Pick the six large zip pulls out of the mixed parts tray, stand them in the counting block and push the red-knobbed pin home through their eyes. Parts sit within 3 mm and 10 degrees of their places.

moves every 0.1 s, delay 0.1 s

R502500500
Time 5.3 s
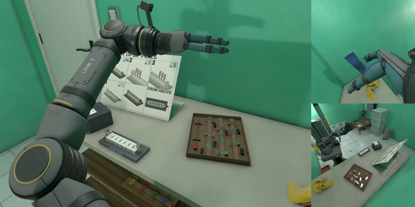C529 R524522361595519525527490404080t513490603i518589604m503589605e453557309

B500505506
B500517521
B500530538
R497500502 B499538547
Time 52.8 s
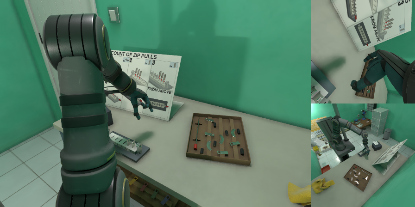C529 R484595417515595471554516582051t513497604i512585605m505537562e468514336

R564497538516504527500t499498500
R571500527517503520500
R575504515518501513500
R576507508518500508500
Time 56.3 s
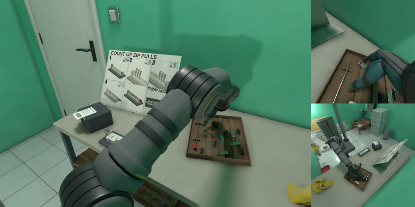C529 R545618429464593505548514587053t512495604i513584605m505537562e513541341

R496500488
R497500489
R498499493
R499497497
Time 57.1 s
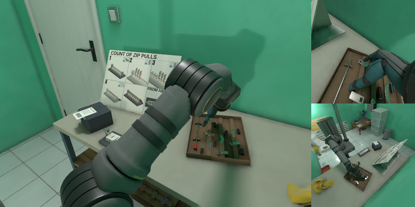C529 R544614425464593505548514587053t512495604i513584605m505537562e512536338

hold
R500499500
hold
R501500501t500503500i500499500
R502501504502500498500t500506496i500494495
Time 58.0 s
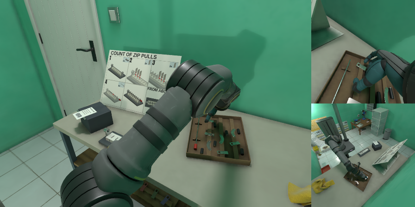C529 R546615429467594512548506588032t513509593i513570594m505537562e514538338

R505504510506501496500t501509498i501490498
R504506507504501497500t501511499i501490500
R503509504503500498500t500501499i500499499
R502509501t500503499i500498499m500500499
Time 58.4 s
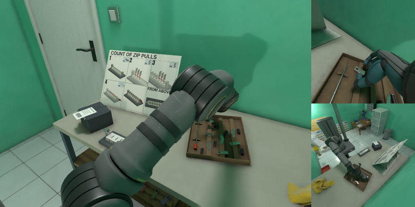C529 R547617432471594518548499588016t514519591i514559592m505537562e515541338

R501506500t500498500i500497500m500500501
Rt500501500
Rt500503500m500500501
Rt501504500
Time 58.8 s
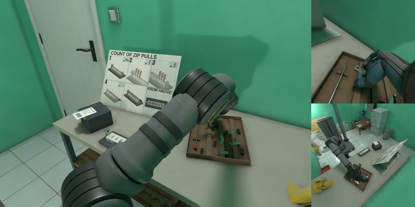C529 R547619432471594518548498588015t514519590i514557592m505537563e516542338

Rt500502500i500497499m500500499
Ri500499500m500499500
R500500500500501500500i500498500m500500499
R501501502500507500500t500501500m500500501
R502503504500513500500m500501500
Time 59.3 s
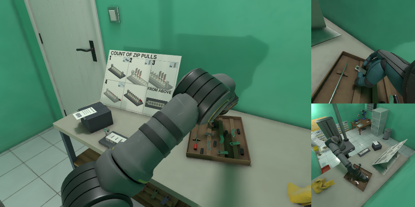C529 R547619432471594518549498587012t514521590i514555592m505536562e515541339

R502507503500512500500t501504499i501496498m500500499
R501510502t500501500i500499500m499500500
R501510500t501501500i500501500m500500501
R501507500m500500501
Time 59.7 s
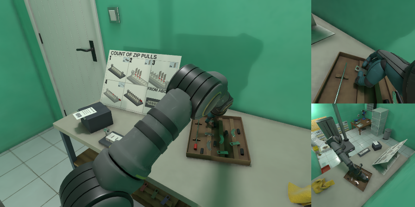C529 R548622434474594522559498581008t514524590i515553591m505537562e513541341

R500504500
hold
hold
hold
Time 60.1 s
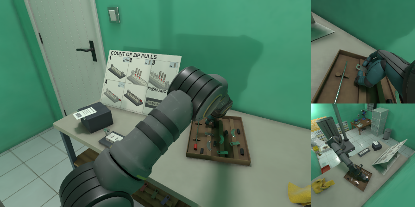C529 R548623434474594522559498581009t515524590i515554591m505537563e514542341

Rt500505500i500496501
hold
hold
R500501499i501496501
Ri500497501
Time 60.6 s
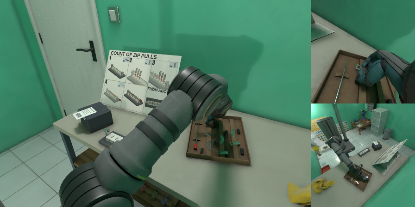C529 R548623434474594522559498581002t515528590i515550591m505537562e514542341

Rt500501500
Rt500502500
Rt500501499i500498499m500500499
Rt500503498i501495498m500500498
Rt500506497i501493497m500500497
Rm500500497
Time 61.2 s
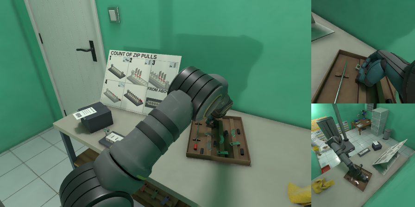C529 R548623434474594522559498581000t515531589i516545590m505536561e514542341

Rt500503499i500498500m500500497
Rt500499501i500501501m500500497
R500499500i499503501
R500498500t500498502i499505502m500499503
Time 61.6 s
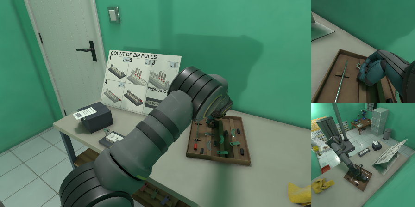C529 R548624434474594522559498581000t515532589i516543590m505537557e514542341

R500496500i499505502
R500492500t500499501
R500486500m500500502
R500485500
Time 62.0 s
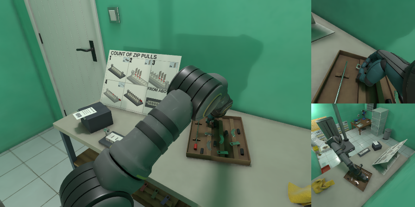C529 R548622434474594522559498581000t515531590i515548592m505536561e513540341

Rm500501501
Rm500501501
hold
Ri500499500
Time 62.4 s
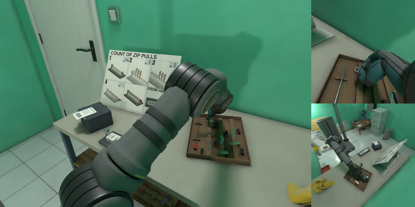C529 R548619434474594522559498581000t515531590i515548592m505536562e512539341

hold
R500499499t500494500i499505500
R500498498499499501500t500489500i499511500
R500496496498497502500t499484500i498516499
R499495494496496503500t498482501i498518500
R498493493495495503500t498484506i498519507
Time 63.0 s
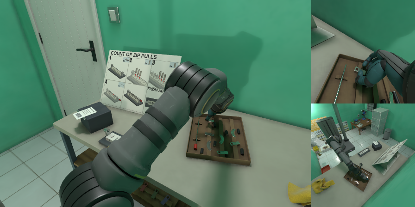C529 R548618433472594520557500582016t514519591i514560592m505537562e512539340

R497492493495495504500t499484511i499518513
R497492493494494504500t501484512i500512512
R498493492495494504500t503489509
R498496493495495503500t500493504i500503502
